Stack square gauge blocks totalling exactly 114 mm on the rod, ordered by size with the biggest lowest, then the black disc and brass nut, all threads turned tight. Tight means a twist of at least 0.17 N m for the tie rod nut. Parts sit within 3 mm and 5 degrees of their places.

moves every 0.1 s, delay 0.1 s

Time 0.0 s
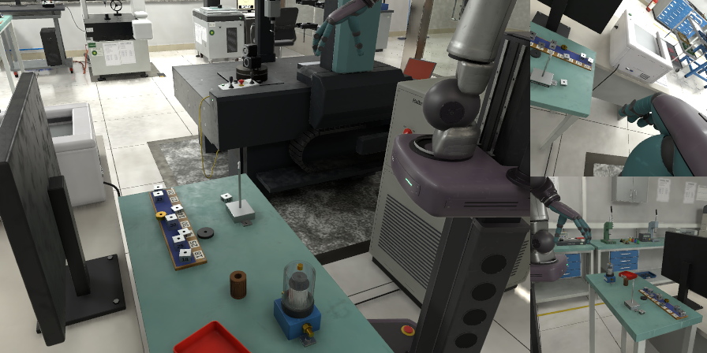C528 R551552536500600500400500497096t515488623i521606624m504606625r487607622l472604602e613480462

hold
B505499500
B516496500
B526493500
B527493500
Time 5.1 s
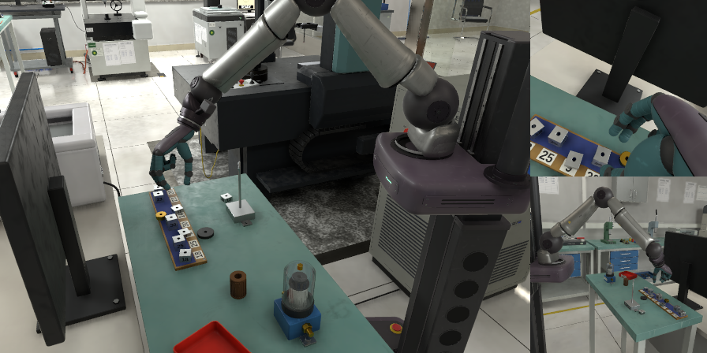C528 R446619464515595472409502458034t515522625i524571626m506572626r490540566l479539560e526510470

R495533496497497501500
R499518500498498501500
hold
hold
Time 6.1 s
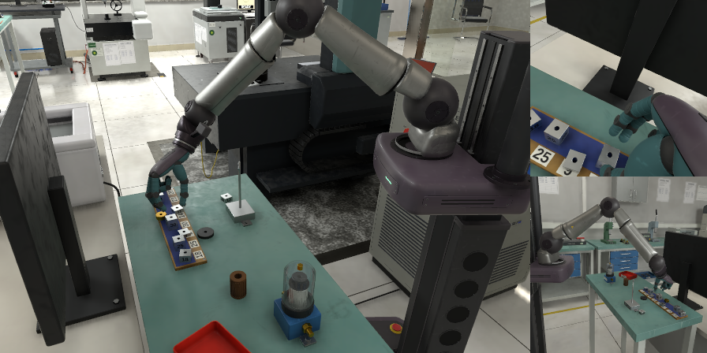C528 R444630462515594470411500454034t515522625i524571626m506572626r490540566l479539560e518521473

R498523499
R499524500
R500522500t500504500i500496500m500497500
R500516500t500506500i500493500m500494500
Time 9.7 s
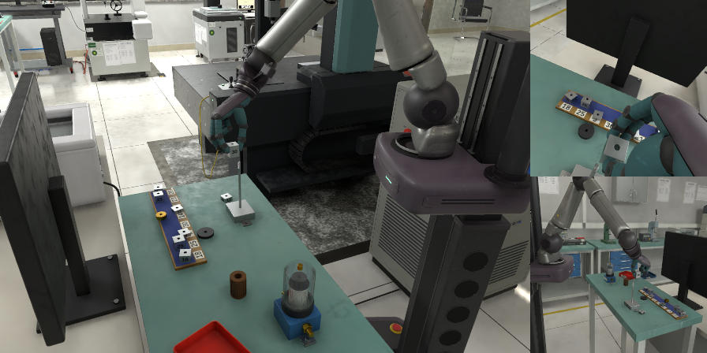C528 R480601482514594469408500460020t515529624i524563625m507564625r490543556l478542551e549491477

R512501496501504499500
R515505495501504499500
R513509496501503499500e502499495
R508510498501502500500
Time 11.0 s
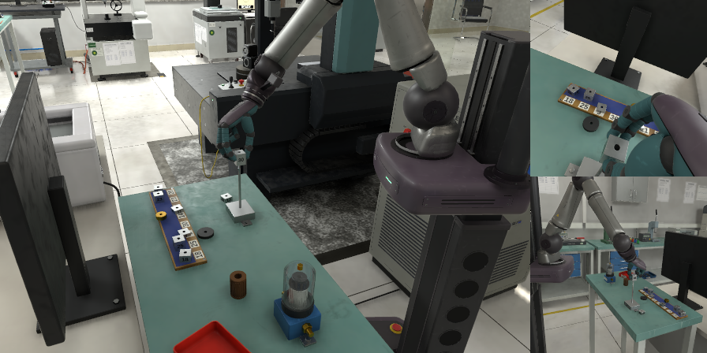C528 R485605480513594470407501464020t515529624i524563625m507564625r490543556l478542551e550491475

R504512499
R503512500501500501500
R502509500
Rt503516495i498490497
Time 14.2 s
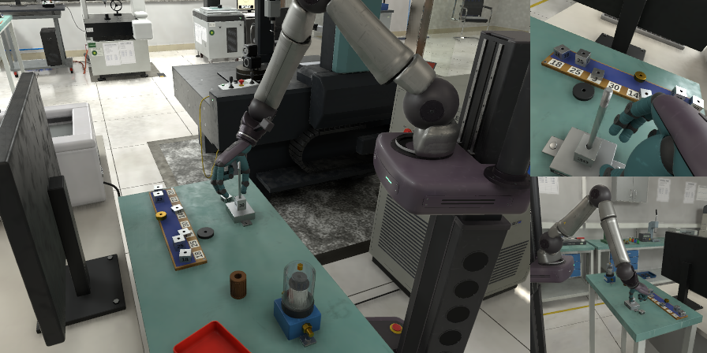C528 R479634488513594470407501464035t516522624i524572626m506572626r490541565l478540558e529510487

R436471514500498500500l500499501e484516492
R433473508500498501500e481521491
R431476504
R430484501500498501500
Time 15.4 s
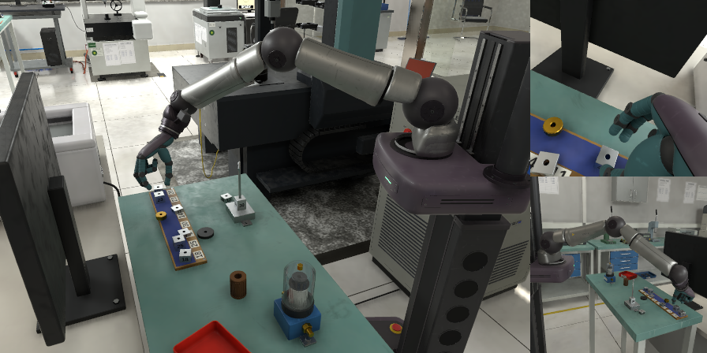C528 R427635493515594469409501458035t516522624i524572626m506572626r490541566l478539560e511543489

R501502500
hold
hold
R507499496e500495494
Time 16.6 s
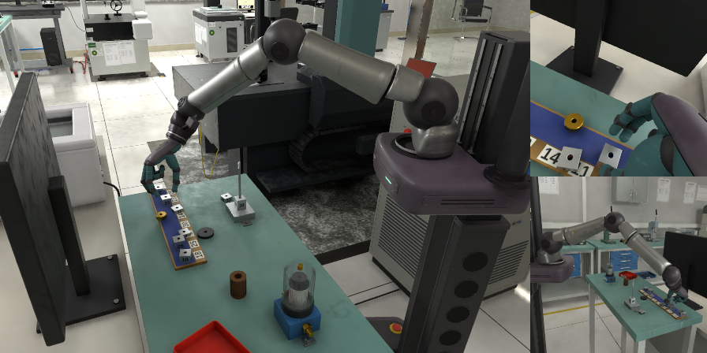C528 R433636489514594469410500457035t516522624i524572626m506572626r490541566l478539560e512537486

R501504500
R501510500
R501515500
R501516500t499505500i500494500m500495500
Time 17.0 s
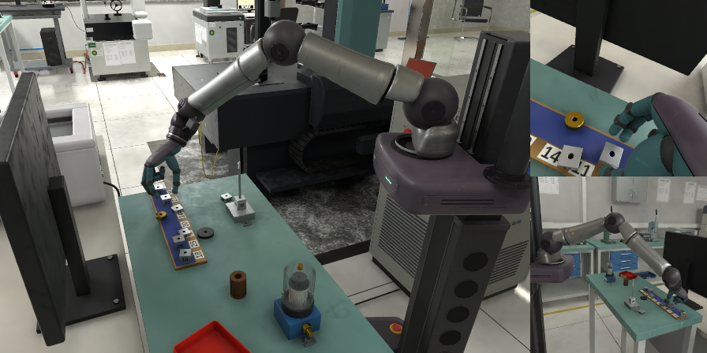C528 R433638489515594469410500457035t516522624i524572626m506572626r490541566l478539560e512538486

R501512500
R501508500i500493500m500495500
Rt500504500i500495500m500494500
Rt500504500
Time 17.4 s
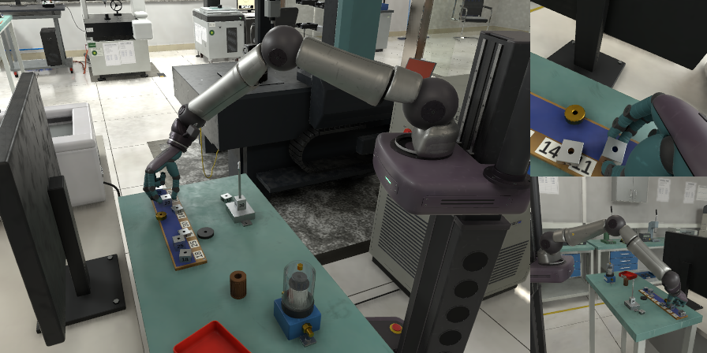C528 R433642489515594469410500457024t515527624i524566626m506567626r490541566l478539560e511541487

Rt501500500m500499500
Rt501511497i499494498m500496498r500500499l501500499
Rt502520494i498489497m500492496r500500497l501500497
Rt502523493i498488496m500490496
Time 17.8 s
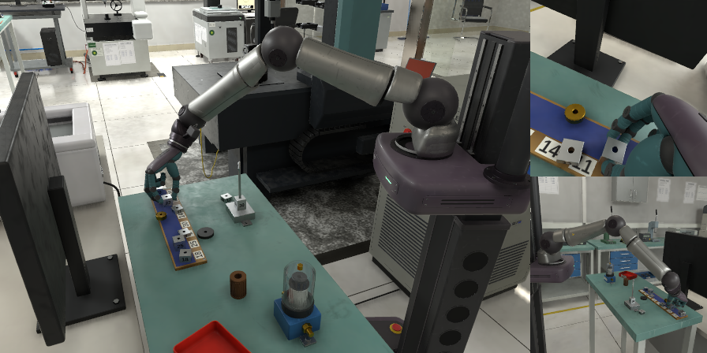C528 R433642489515594469410500457021t515528624i524563626m506564625r490541566l479539559e511541487

R501498500i498488496m499490496r500500497
R501493500m499490496r500500497l501501497e499496498
R501486500t502520494e499489498
R501477500t502519494i498490497m500492497r500500497e499481498
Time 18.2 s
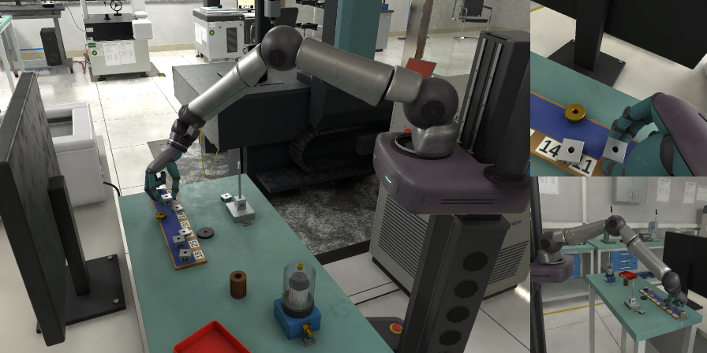C528 R433642489515594469410500457020t515528624i524563626m506564625r490540562l479539556e511541487

R501470500t502518495r500500497l500500498e500475499
R501468500t502517495i499491497m500493497l500500498e500473499
R501469500r500501497l500500498e500473500
R501471500t502516495l500501498e500474500
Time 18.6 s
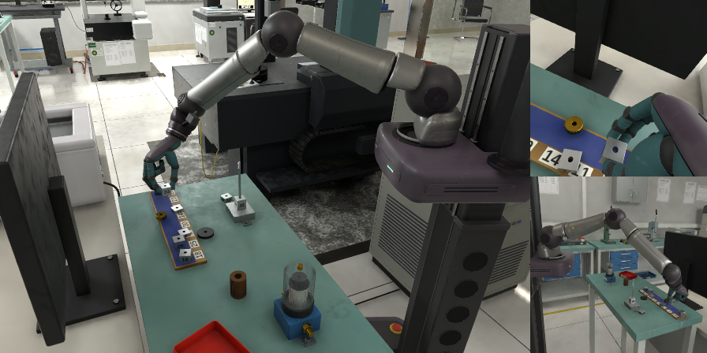C528 R433632489515594469410500457020t515528624i524563626m506564625r490540559l479540553e511533486

R501473500r500501498e499476501
R501473500m499493498r500501498e499476500
R501473500e499476500
R501474500r499501499l500501499e499476500
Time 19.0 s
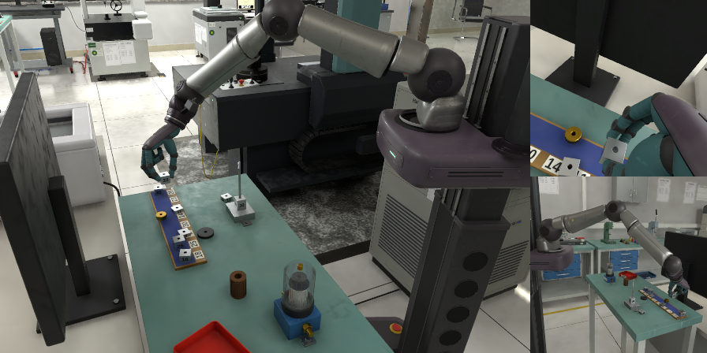C528 R433624489515594469410500457020t514528624i524563625m506564625r490542556l479541551e511525486

R501472500e499475500
R501472500e499475500
R501472500e499475500
R501472500e499475500
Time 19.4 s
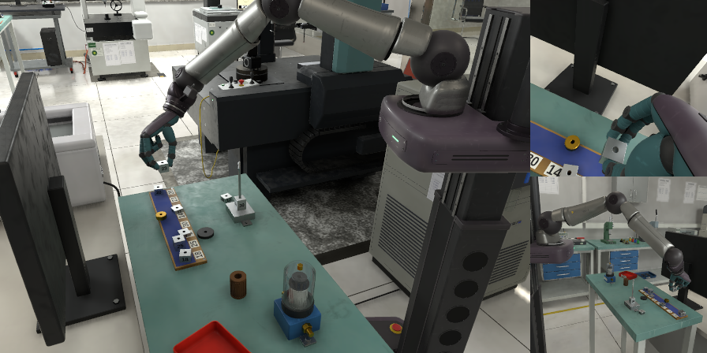C528 R433615489515594469410500457020t515528624i524563625m506564626r490542556l478542551e511516486

R501471500e499474501
R501473500e499475501
R501479500e498480501
R501487500
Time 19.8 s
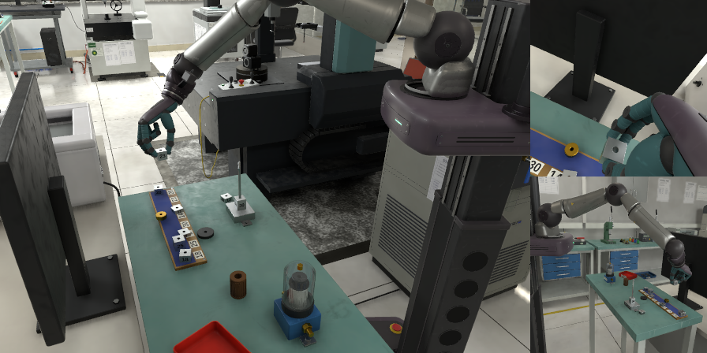C528 R433606489515594469410500457020t515528624i524563625m506564626r490542556l478542551e511507486

Rt502515496i498492498r500501500
hold
hold
R509495499
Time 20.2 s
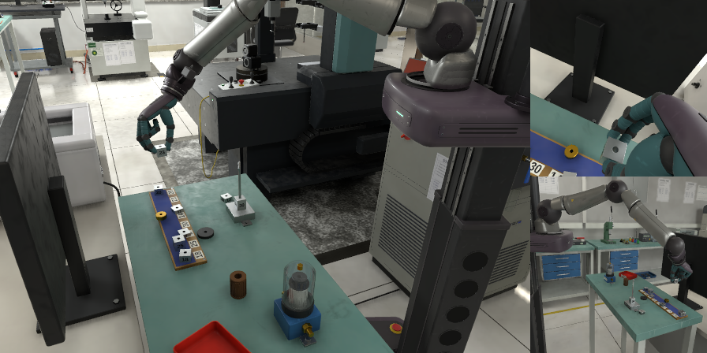C528 R433605489515594469410500457020t515528624i524563626m506564626r490543556l478542551e511504486

R518492497t502514496m500494497
R534486494
R548481492
R560478490
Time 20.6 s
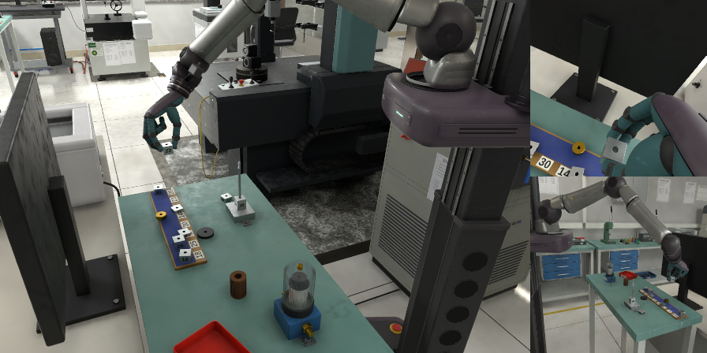C528 R439602488514594469410500457020t515528624i524563626m506564625r490543556l478542551e513499486

R567477489t502516496i499491497e527447494
R570480488500501500500
R571484488
R569495488
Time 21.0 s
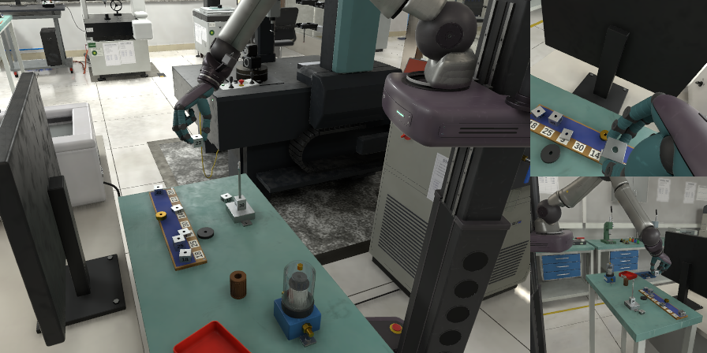C528 R460595485514594469409499458020t515528624i524563626m506564625r490543556l478542551e521481485

R563507490500501499500
R546516493
R527519496e497505505
R512514498
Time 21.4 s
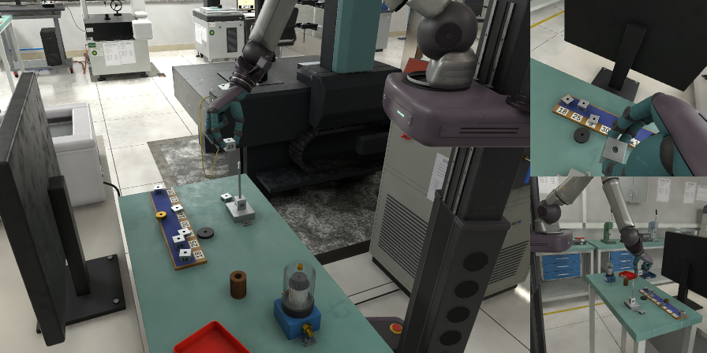C528 R479598482513594469409500460020t515528624i524563626m506564625r490543556l478542551e528473487

hold
Rt501515496i499492498m500494498
hold
R501499501
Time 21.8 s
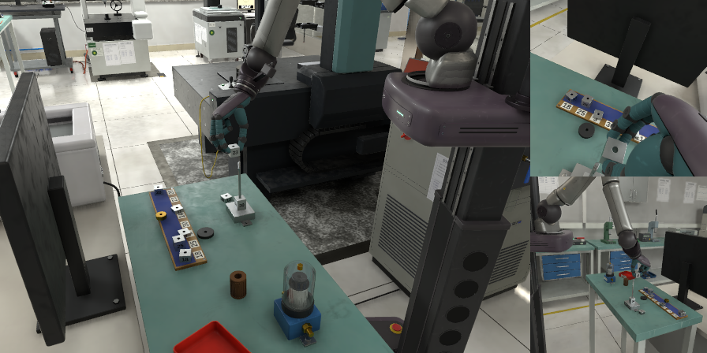C528 R481601482514594469409500459020t514528624i524563626m506564625r490543556l478542551e527474487

hold
R503500499500501500500t502513497
R508501497500503500500i499493498m500494498
R512504495500504499500
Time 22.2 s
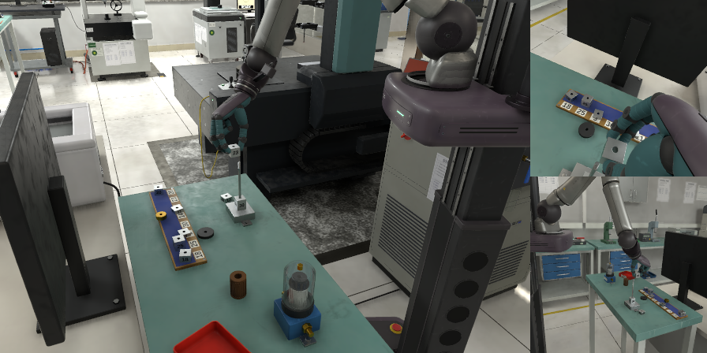C528 R481601482514594469408500460020t514528624i524563626m506564625r490543556l478542551e527474487

R512509495500504499500t502512497m500495498
R509511496500503499500
R505510498
R501507500i499494498
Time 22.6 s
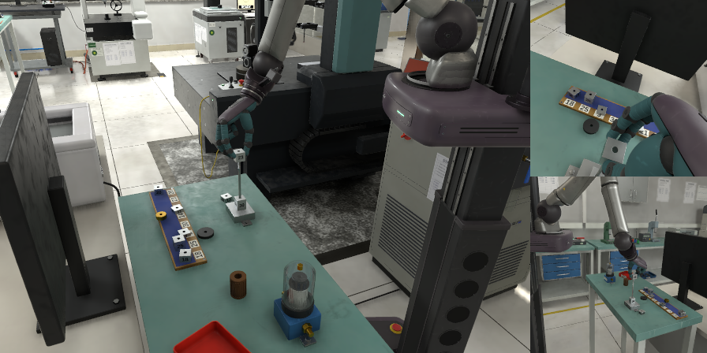C528 R484604481514594468407501464020t514528624i524563626m507564625r490543556l478542551e527475488

R501505500t502511497
R501504500
hold
Rt502514496i498493498
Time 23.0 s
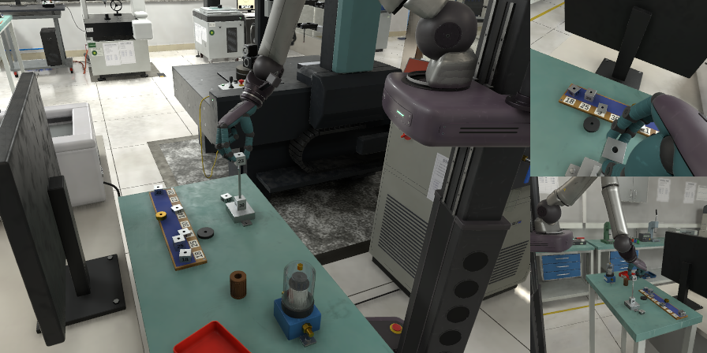C528 R484606480514594468407501464021t515528624i524563626m507564625r490543556l478542551e526476489

Rt502515496i498492498m499494498
Rt502516496
hold
R501500500500500501500i499491497
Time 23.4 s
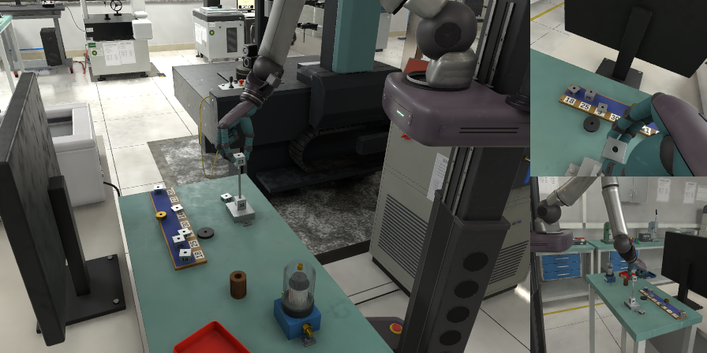C528 R484606481514594468407501464020t515528624i524563626m506564625r490543556l478542551e526476489

R503504499501500504500
R504509499503500506500t502513496i499491497
R504511499i499492498m500494498
R502511500501500502500
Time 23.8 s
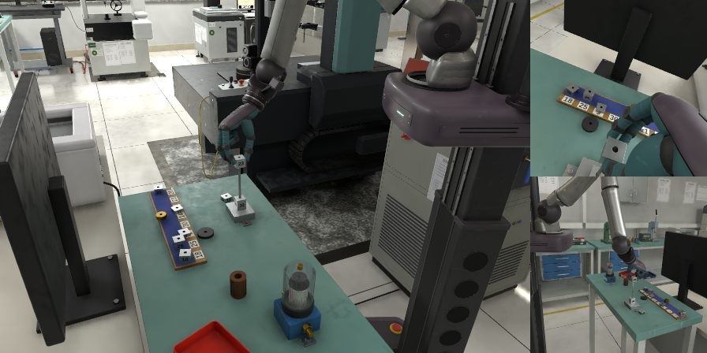C528 R485608480510595470407498464020t515528624i524563626m506564625r490543556l478542551e525477490

hold
R501504500499500499500t501514496
hold
hold
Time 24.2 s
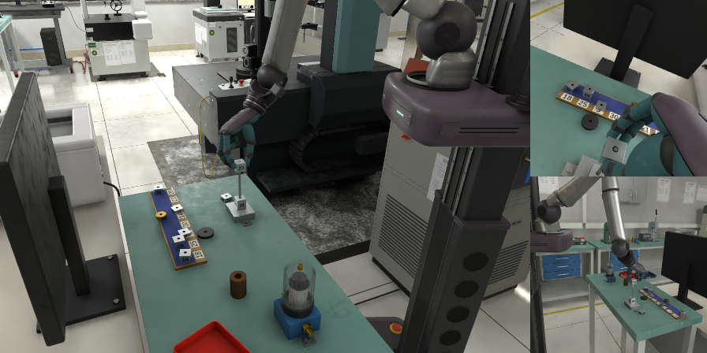C528 R485610480509595470407498464020t515528624i524563626m506564626r490543556l478542551e524479491

hold
R500504501499500498500
R499510501499500496500
R499523501499500496500
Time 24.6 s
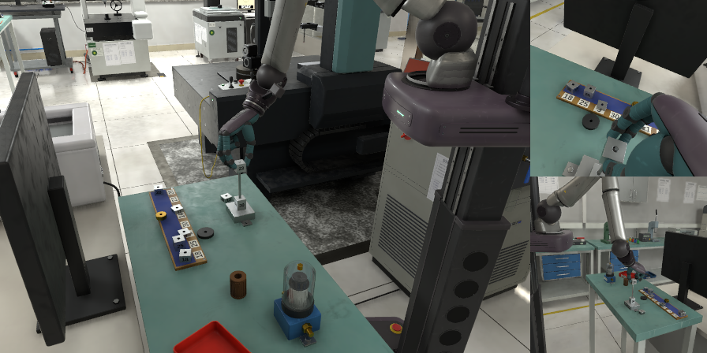C528 R485611480511595469407499464020t514528624i524563626m506564626r490543556l478542551e524480491

R500533501
R500541501t502513497
R501543501
R501536501
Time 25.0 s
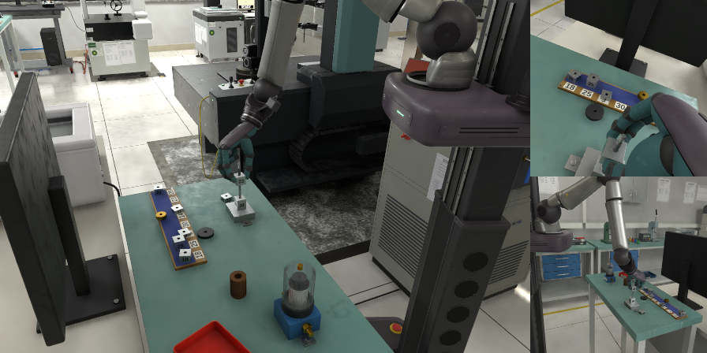C528 R484622481514594468407501464020t515528624i524563626m506564626r490543556l478542551e519488493

R501527500t501510497i499494498m500496498
R501516500t500503499i500498499m500499499
R501509500t500499500i500501500m500501500
Rt500497500i500503500m500503500
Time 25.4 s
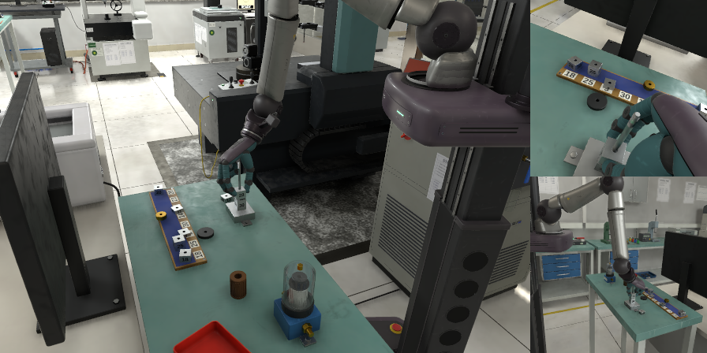C528 R484631481514594469407501464022t515527624i524563626m506565625r490543556l478542551e516497496

Rt500495500i500505500m500505500
Rt500494500i499509500m500507500r500498503l500499504
Rt500497500i499506500m500504500r500498506l500499503
Rr500499504l501498506
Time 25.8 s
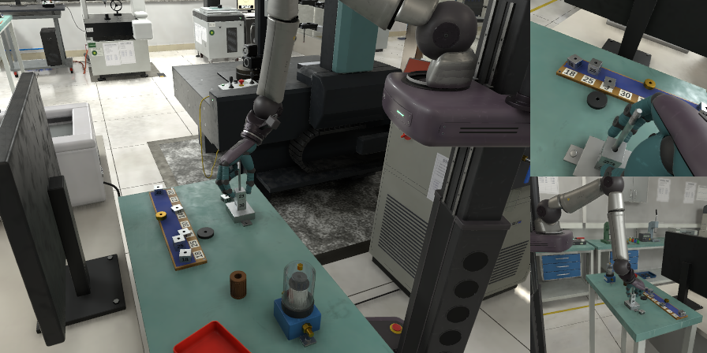C528 R484632481513594469407501464033t515522624i524570626m506571626r490542558l478541552e516498496

Rt500501500i500500499r500500503l501499503
R500498503r500500502l500500502
R497495510l500500502
R492490521501500501500r500500502
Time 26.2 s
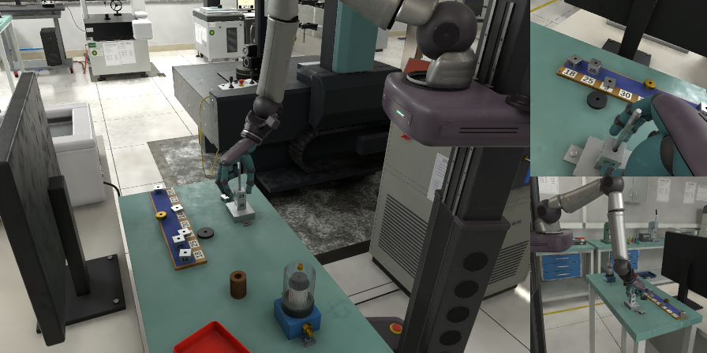C528 R484631481513594469407501464034t515522624i524571625m506571626r490541562l478540556e516498496

R484484533504501502500r500500502e504491500
R473480540506502502500r500500502l501500502e503490497
R460480542508502503500r500500502e500493493
R448482537509502503500e496500489
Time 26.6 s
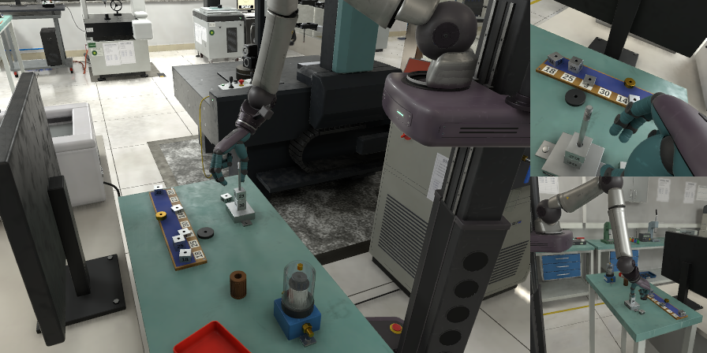C528 R478627491511595472406501465034t515522624i524572625m506571626r490541564l479540559e517496497

R439487529510502503500r500499501l500499501
R433493520509502503500r500499501
R429497513509502504500
R428502509508502504500
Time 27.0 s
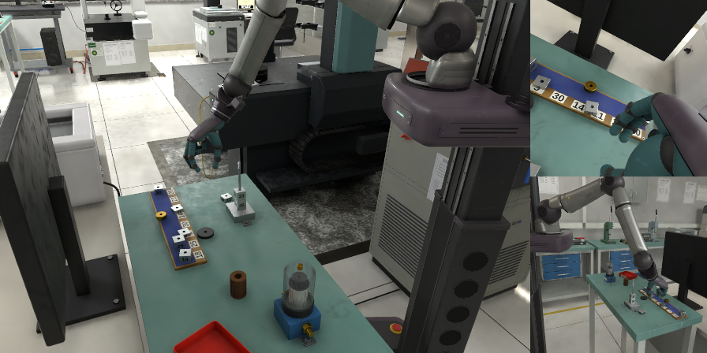C528 R457623501508598482406501467034t515522624i524572625m506571626r490540566l478539560e515497493

R428507506508503504500e482541480
R433517504509503504500
R441529501510503504500
R456535500510502504500
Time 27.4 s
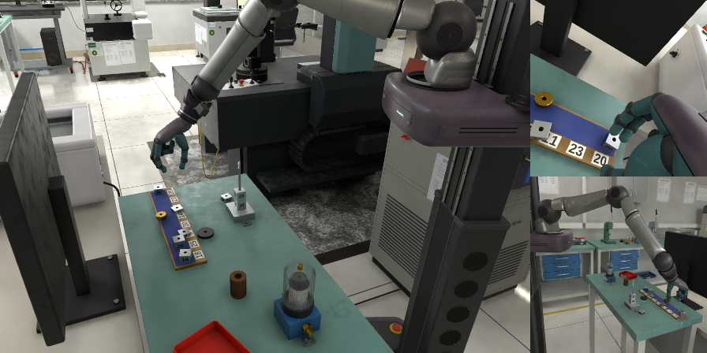C528 R434626503504600491405501470034t515522624i524572625m506571626r490540566l478539560e510509487

R474533500508502504500
R488524500506502503500
R497514500
hold
